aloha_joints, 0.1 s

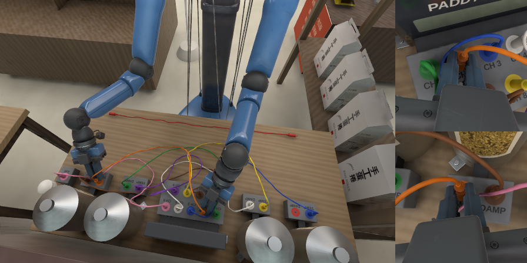R joints 22 26 78 26 -72 -40, 693 -366 863, 64 19 -75, 29 -96 0, 12. L joints -11 32 70 11 -61 -16, 746 44 871, 61 -29 -74, -44 -90 0, 12. Torso joints 632. Base. Camera 818 39 1541, -47 -8 -88, -14 99 -2
[-0.198, 0.556, 1.222, 0.191, -1.064, -0.285, 0.13, 0.391, 0.453, 1.368, 0.461, -1.251, -0.700, 0.13, 0.632, 0.000, 0.000, 0.000]

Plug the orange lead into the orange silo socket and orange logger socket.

[-0.198, 0.554, 1.225, 0.192, -1.065, -0.285, 0.24, 0.390, 0.454, 1.369, 0.461, -1.252, -0.699, 0.24, 0.632, 0.000, 0.000, 0.000]
